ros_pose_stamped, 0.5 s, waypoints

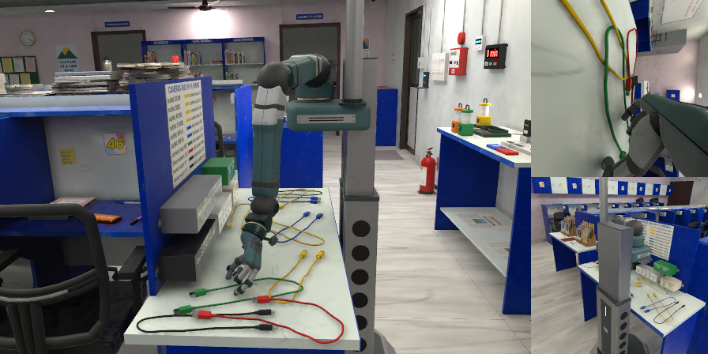R 274 567 6, 62 26 -74, -39 92 0, 47, tips 13 4 115, 15 90 116, 7 43 74. Base. Camera 73 1571 546, 10 -96 -24, -99 -10 -3
pose: {position: {x: 0.2742, y: 0.5667, z: 0.0060}, orientation: {x: -0.183, y: 0.915, z: 0.072, w: 0.352}}
gripper: {position: 0.0472}
thumb: {thumb_x: 0.0128, thumb_y: 0.0044, thumb_z: 0.1150}
index: {index_x: 0.0147, index_y: 0.0901, index_z: 0.1163}
middle: {middle_x: 0.0066, middle_y: 0.0431, middle_z: 0.0737}
base: {forward: 0.0000, left: 0.0000, turn_left: 0.000}

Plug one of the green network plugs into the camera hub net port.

pose: {position: {x: 0.2735, y: 0.5662, z: 0.0235}, orientation: {x: -0.185, y: 0.915, z: 0.072, w: 0.351}}
gripper: {position: 0.0382}
thumb: {thumb_x: 0.0180, thumb_y: 0.0093, thumb_z: 0.1154}
index: {index_x: 0.0159, index_y: 0.0825, index_z: 0.1167}
middle: {middle_x: 0.0066, middle_y: 0.0431, middle_z: 0.0738}
